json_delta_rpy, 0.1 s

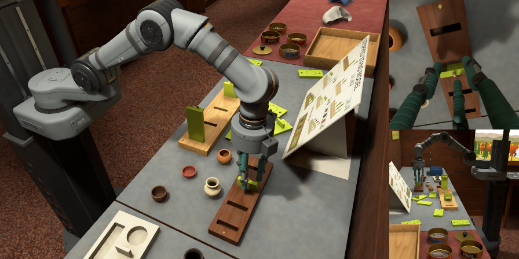R 664 66 60, 0 0 -100, 86 51 0, 43. Base. Camera 820 -439 684, -40 65 -65, 87 48 -7

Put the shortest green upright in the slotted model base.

{"arm": {"position": {"x": 0.0, "y": -0.1, "z": -4.1}, "grip": 0.28}}
